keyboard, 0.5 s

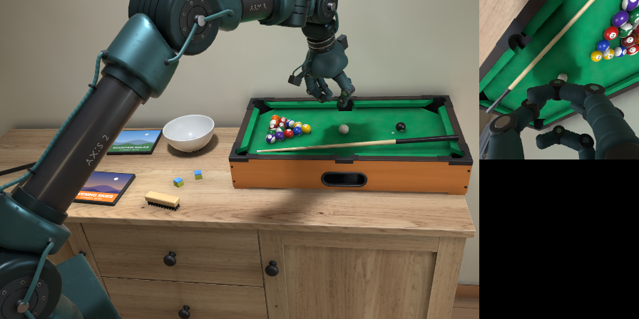R 166 524 1027, 19 96 19, -63 -3 78, 34, tips 0 -28 144, 35 -21 106, 12 24 147, -12 25 146, -35 -21 107. Camera 727, -6 55 83, 99 11 0

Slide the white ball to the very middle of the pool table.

> a10 r19 s12 x1
